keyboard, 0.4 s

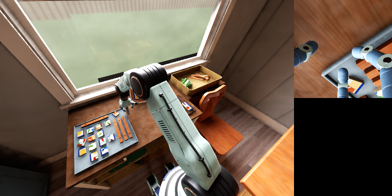R -162 660 491, 0 100 0, -66 0 -75, 52, tips 0 -52 147, 25 11 148, -20 12 147. Base. Camera 717, 0 72 69, 100 0 0

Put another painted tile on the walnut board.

> a93 f6 s15 q3 x1
